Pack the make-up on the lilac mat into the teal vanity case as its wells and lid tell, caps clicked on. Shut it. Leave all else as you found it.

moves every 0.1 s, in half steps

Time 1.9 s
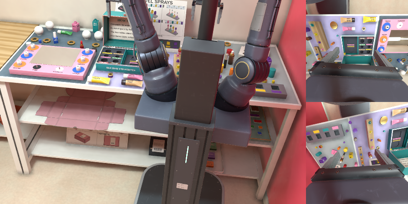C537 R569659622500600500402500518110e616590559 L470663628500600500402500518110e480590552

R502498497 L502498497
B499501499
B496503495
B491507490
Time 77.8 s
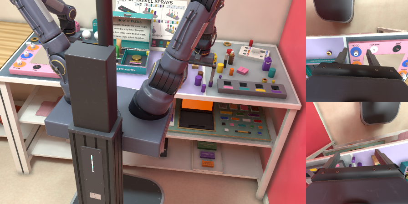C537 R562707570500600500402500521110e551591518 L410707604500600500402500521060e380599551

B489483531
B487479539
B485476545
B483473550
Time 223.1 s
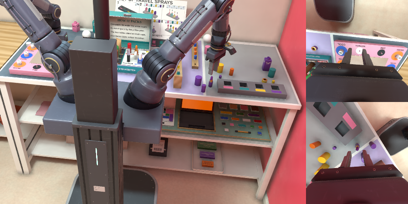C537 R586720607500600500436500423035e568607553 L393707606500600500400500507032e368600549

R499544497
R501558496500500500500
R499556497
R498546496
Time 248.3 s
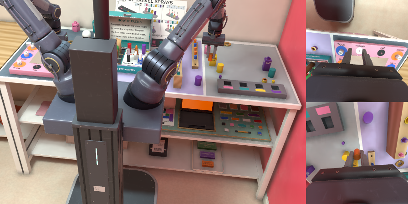C537 R582712632501600501401501515020e563610569 L393707606500600500400500507032e368600549

R368468519
R369480529500498500500
R375490538500496500500
R372496543
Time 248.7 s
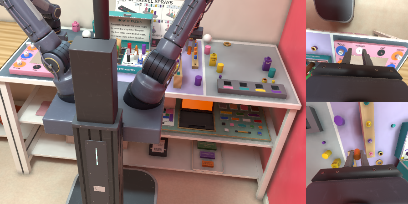C537 R554707638501600500401501513020e553605572 L393707606500600500400500507032e368600549

R375498545
R375498545500498500500
R375498545500496500500
R374500546e450522554
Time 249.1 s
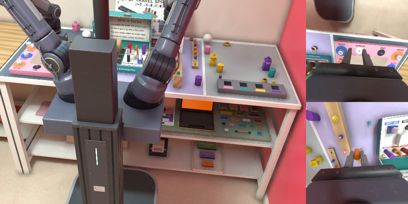C537 R526707648501600500401501512020e543608583 L393707606500600500400500507032e368600549

R378500544502498501500
R378500544
R379498542502496501500
R385498540
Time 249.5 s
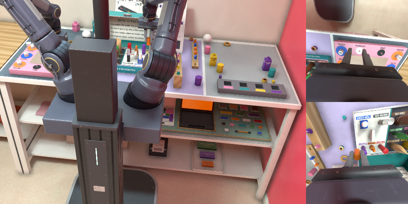C537 R500707658501600500400501510020e530613594 L393707606500600500400500507032e368599549

R411506530
R447516518
R478518507
R496508502
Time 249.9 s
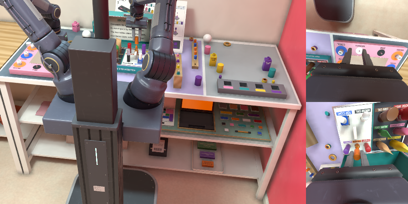C537 R487710663501600500400501509020e521619600 L393707606500600500400500507032e368599549

hold
R501498498
hold
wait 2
R505498496
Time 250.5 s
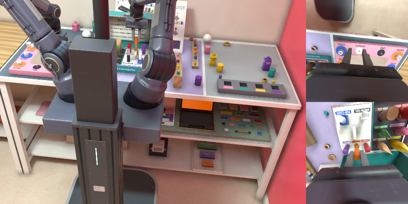C537 R487710663500600501400500509020e521619600 L393707606500600500400500507032e368599549

hold
R504500498
hold
hold
hold
